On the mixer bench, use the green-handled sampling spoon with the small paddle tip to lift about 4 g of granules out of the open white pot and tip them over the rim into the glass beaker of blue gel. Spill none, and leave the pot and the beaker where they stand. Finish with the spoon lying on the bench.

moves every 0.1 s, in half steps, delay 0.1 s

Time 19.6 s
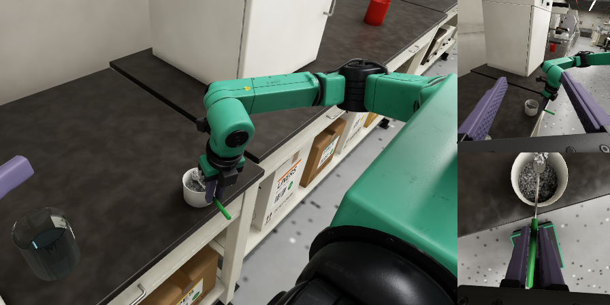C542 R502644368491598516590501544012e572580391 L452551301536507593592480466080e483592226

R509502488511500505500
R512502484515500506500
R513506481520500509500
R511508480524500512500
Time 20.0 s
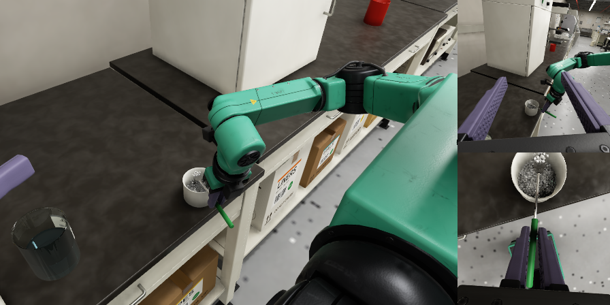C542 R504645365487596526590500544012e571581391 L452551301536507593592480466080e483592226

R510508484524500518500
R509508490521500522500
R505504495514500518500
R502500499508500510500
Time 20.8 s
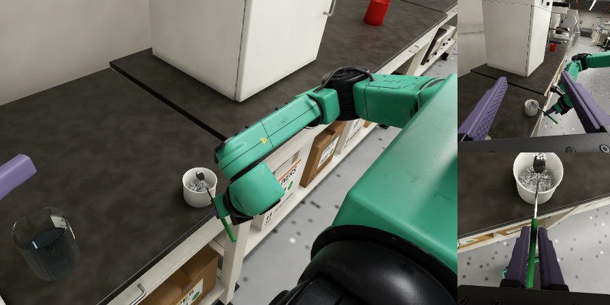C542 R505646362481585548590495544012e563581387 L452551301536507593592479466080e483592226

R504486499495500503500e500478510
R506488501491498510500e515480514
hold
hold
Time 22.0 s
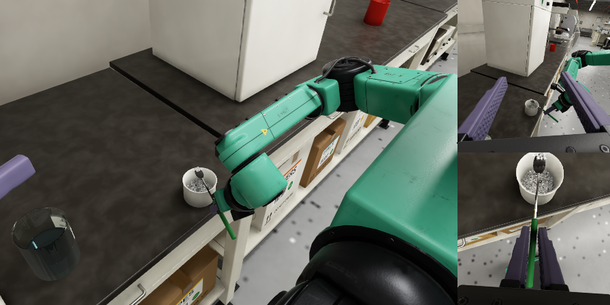C542 R505644362477586545589501545012e564578390 L452551301536507593592480466080e483592226

R483484486500490500500
R480480483500488500500
R476476480500486502500
R474474479500484502500
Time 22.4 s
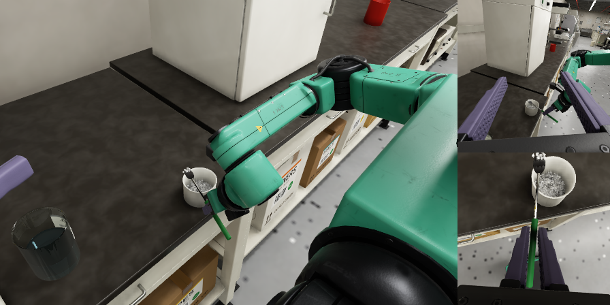C542 R500640358474587543586500552012e561577389 L452551301536507593592480466080e483592226

R470474478500484500500
R468474478500484500500
R467474475500482502500
R467476475500482502500
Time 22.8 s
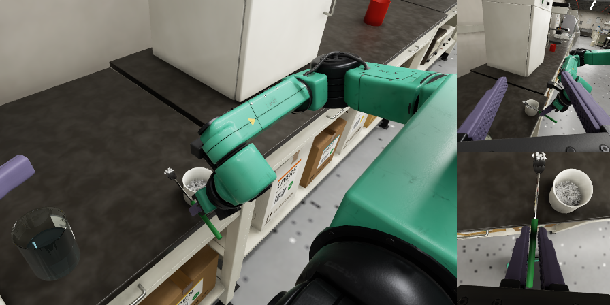C542 R492634353468587539577501563012e556574387 L452551301536507593592480466080e483592226

R466480477500482500500
R465484477500482500500
R465486477500482502500
R463490476500480502500
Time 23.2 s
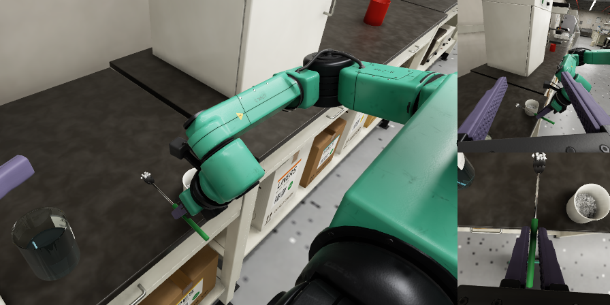C542 R485631348464587535570500572012e552573385 L452551301536507593592480466080e483592226

R460494478500480502500
R460496478500480502500
R460498478500480502500
R458498477500480502500
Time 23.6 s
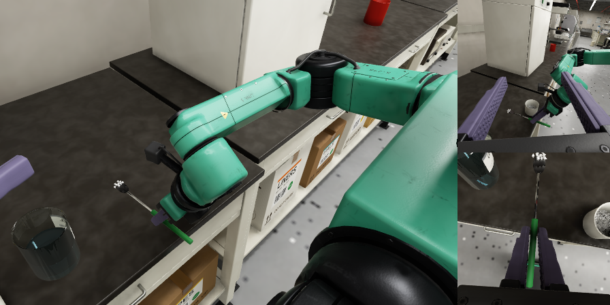C542 R474630343458586528557501582012e547572381 L452551301536507593592480466080e483592226

R456498477500480502500
R456498477500480502500
R456498479500480502500
R456496479501480502500
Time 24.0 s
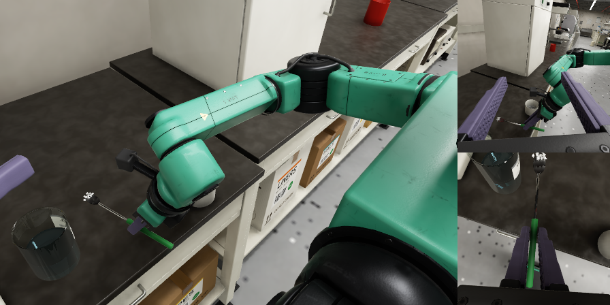C542 R466630338455586522546501589012e543572378 L452551301536507593592480466080e483592226

R457496481502480500500
R459498482500480500500
R463498485500484502500
R468496486500486502500
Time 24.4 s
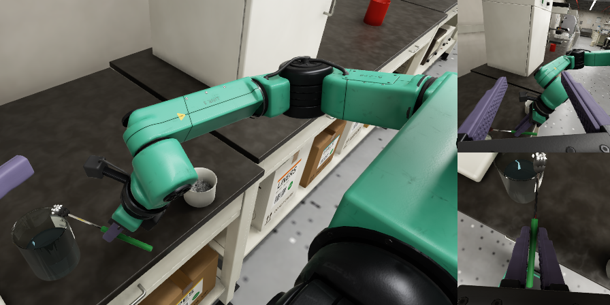C542 R456630334452586516532500595012e539572373 L452551301536507593592480466080e483592226

R476496488500488502500
R483498492500492502500
R491498496500494502500
R496498499
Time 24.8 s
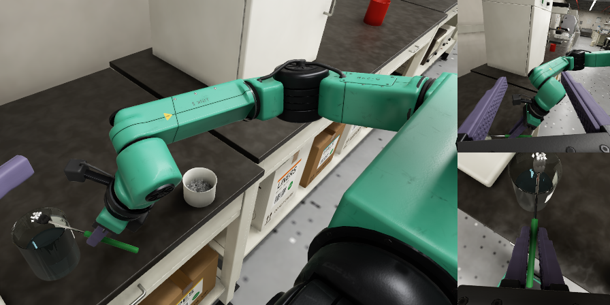C542 R450630332451586512524500597012e536572370 L452551301536507593592480466080e483592226

R500498500
hold
hold
R502496499494500499500
R503494497486500497500
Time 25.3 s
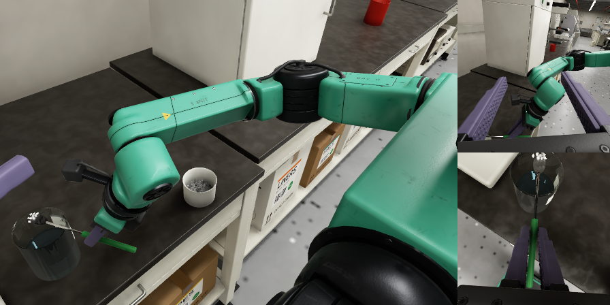C542 R449630332450586512524501597012e536572370 L452551301536507593592480466080e483592226

R505492497476500496500
R505490497468502496500
R502488499462502495500
R504488499462502495500
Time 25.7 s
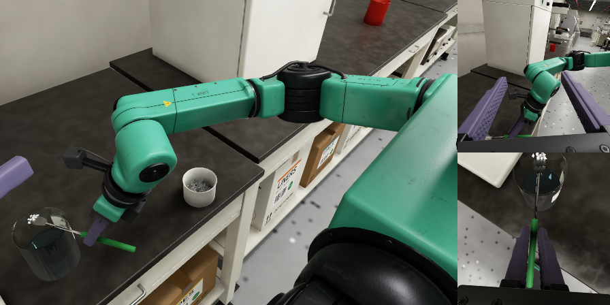C542 R449629331453588498525515596012e539574372 L452551301536507593592480466080e483592226

R502488499462502495500
R502488500462502495500
R504488501462502495500
R503488503464502495500
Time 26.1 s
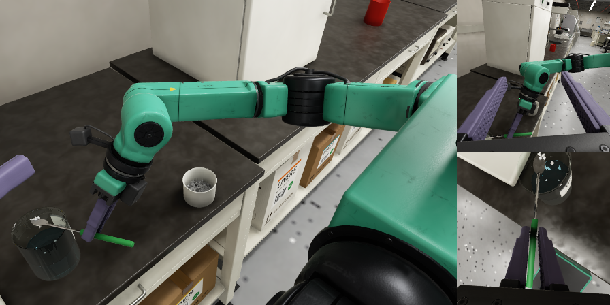C542 R449626331458586471528543586012e543580374 L452551301536507593592480466080e483592226

R501490502468502496500
R501492502474502498500
R504494501484500498500
R506494499496500499500
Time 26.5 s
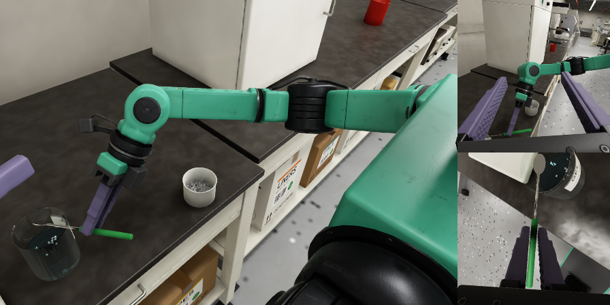C542 R449625332460579454531559575012e544582373 L452551301536507593592480466080e483592226

R510492502506500499500
R518486509515500498500
R535482517518502494500
R551480525519504490500
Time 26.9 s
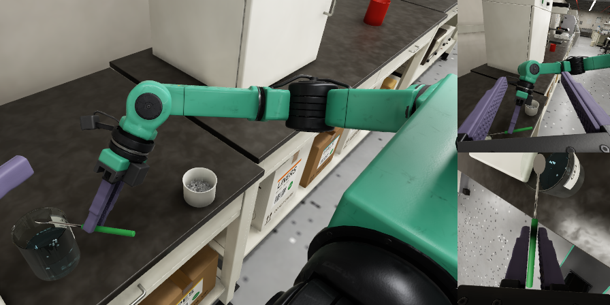C542 R452622333461582458532555577012e546580376 L452551301536507593592480466080e483592226

R566482535516506485500
R576486541513510482500
R584490545513512482500
R584494545513512481500
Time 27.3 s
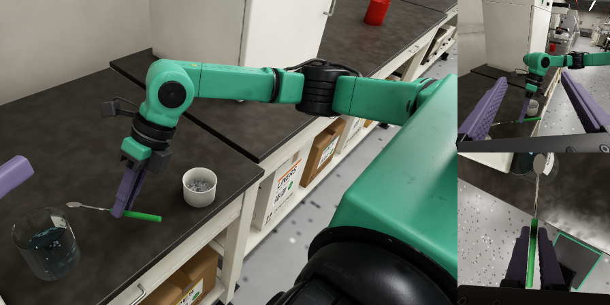C542 R465619341467589470542542580012e554576385 L452551301536507593592480466080e483592226

R582500545513510481500
R580508544511510480500
R578516544511512480500
R578520544513512482500
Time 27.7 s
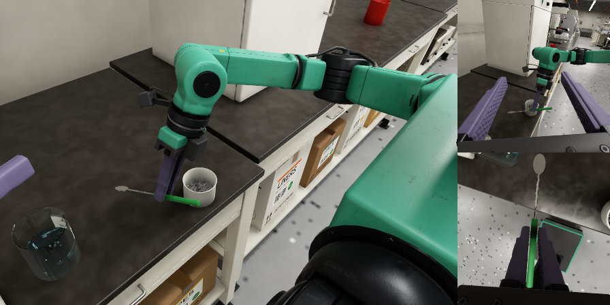C542 R482620350477595481553529580012e563574390 L452551301536507593592480466080e483592226

R577524546513510482500
R577524546511510482500
R576526543511512480500
R572526541513512482500
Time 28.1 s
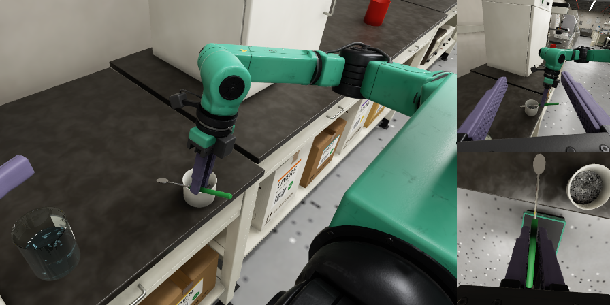C542 R498625360487599491562515577012e573573394 L452551301536507593592480466080e483592226

R563522536512510484500
R552518531507508487500
R536514521504506491500
R523508514503504495500
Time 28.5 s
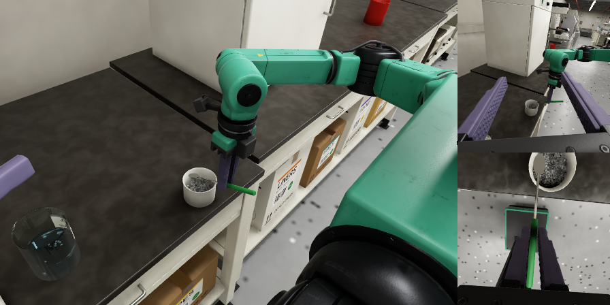C542 R509630367496600498568504573012e578572395 L452551301536507593592480466080e483592226

R513502507503502497500
hold
hold
R498498500495500495500
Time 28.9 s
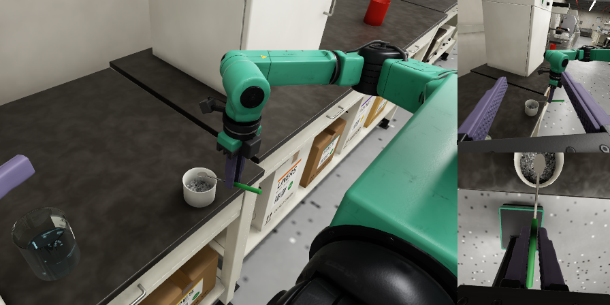C542 R512631369499600500570500572012e579572395 L452551301536507593592480466080e483592226

R496496501488498489500
R491494504482498483500
R486494507477500476500
R484496508474500473500
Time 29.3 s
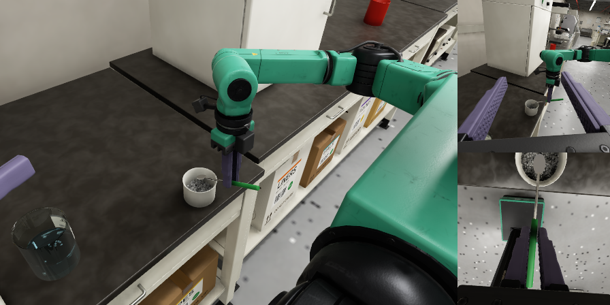C542 R510630369510599490569501572012e572573394 L452551301536507593592480466080e483592226

R481500510474500473500
R480504514475500475500
R482508514477500476500
R484516515481500479500
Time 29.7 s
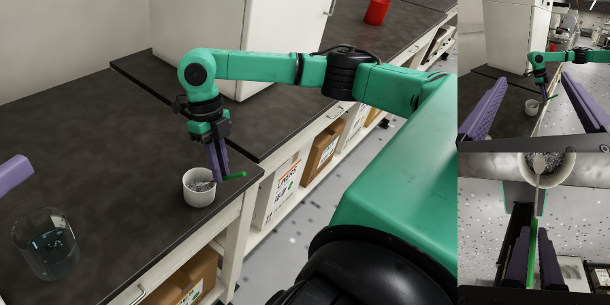C542 R506630371528592472569501572012e561574390 L452551301536507593592480466080e483592226

R488522516485500484500
R493524511497500495500
R499524506508500508500
R503526505518500519500
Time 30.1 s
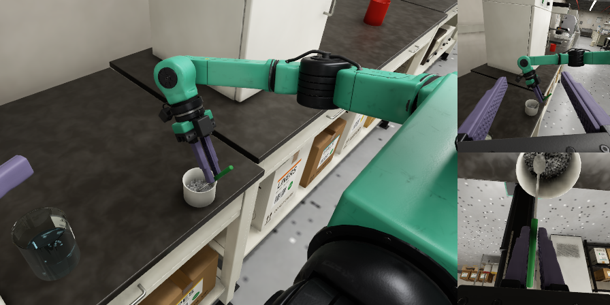C542 R502635374539584462569501572012e550574383 L452551301536507593592479466080e483592226

R505526503525500525500
R506520499526502527500
R507514496524502527500
R510508492522500526500
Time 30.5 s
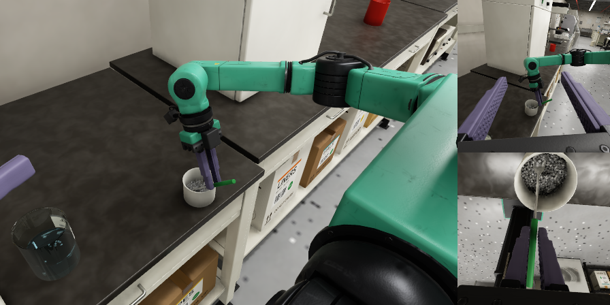C542 R503640374521596480569500572012e563576390 L452551301536507593592480466080e483592226

R513502489524500527500
R515502487526500527500
R515504487526500527500
R513506489525500525500
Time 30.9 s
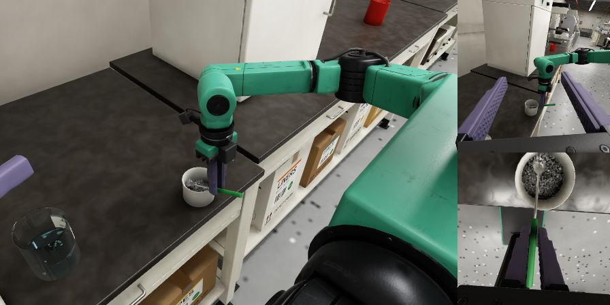C542 R505642372501600499569500572012e575575394 L452551301536507593592480466080e483592226

R511508490521500522500
R508506494515500516500
R510504494510500511500
R512504493510500511500
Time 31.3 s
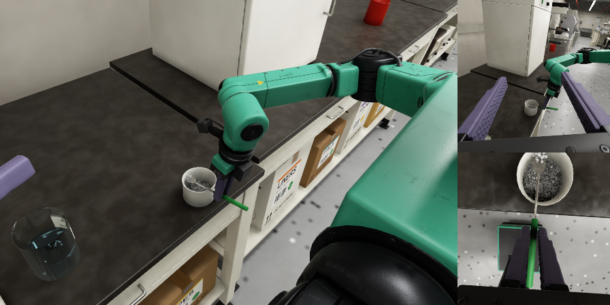C542 R506643370487598512570500572012e579575394 L452551301536507593592480466080e483592226

R516504492511500513500
R521506491517500516500
R523510489520500519500
R519510490519500525500
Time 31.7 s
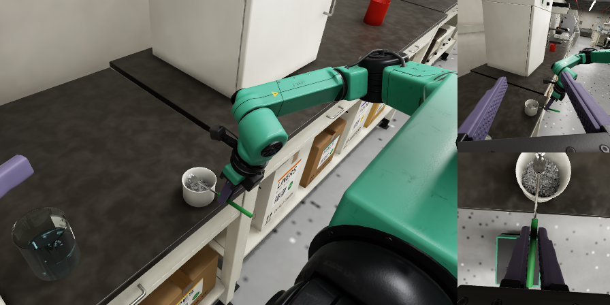C542 R510645369476594523569500572012e584576394 L452551301536507593592480466080e483592226

R514510493514500528500
R509506498509500523500
R506502499504500516500
R504498501511500499500
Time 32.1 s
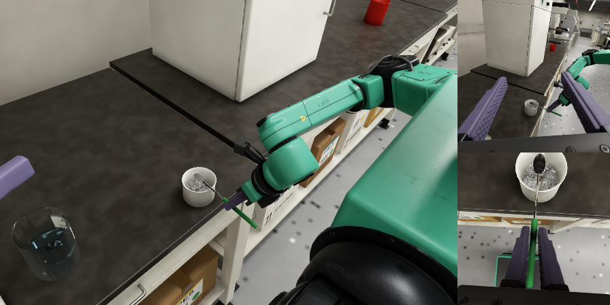C542 R512647367460586531569506572012e590577394 L452551301536507593592480466080e483592226

R502494499518502486500
R500490498516502485500
R500490498506502493500
R502488500496500501500
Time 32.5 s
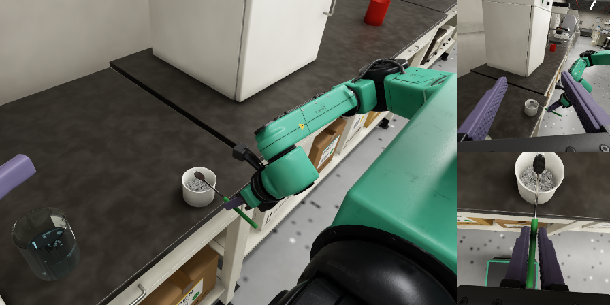C542 R512646367466585539569495572012e583579393 L452551301536507593592479466080e483592226

R506488501490498506500
R506492501492498506500
hold
hold
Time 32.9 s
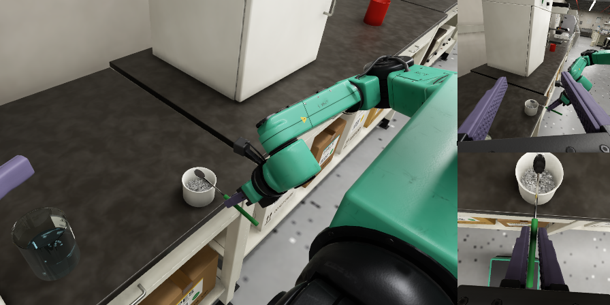C542 R512644367463586535569500572012e587577394 L453551301536507593592480466080e483592226

hold
hold
hold
R502496499
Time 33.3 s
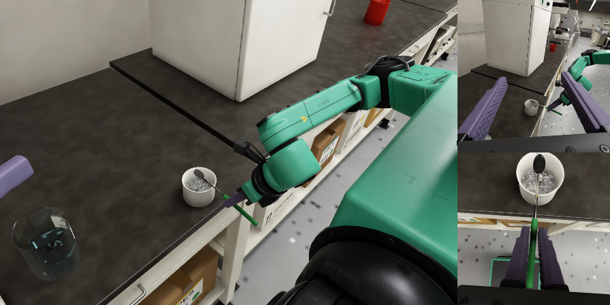C542 R512644367463586535569500572012e587577394 L452551301536507593592479466080e483592226

R499494496
R493492494500498500500
R486490490500496500500
R481484487500494500500
